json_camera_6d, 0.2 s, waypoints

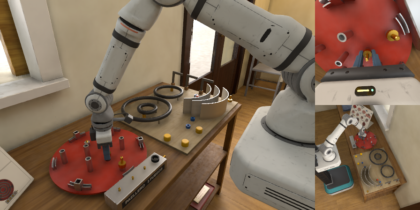R -185 177 724, -2 87 49, 26 48 -84, 25. Base. Camera 535, 0 -89 -46
{"arm": {"position": [-0.185, 0.177, 0.724], "rotation": [0.966, -0.106, 0.234, 0.256, 0.480, -0.839], "gripper": 0.025}, "base": [0.000, 0.000, 0.000]}

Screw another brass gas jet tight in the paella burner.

{"arm": {"position": [-0.185, 0.177, 0.724], "rotation": [0.968, -0.097, 0.229, 0.247, 0.486, -0.838], "gripper": 0.040}, "base": [0.000, 0.000, 0.000]}
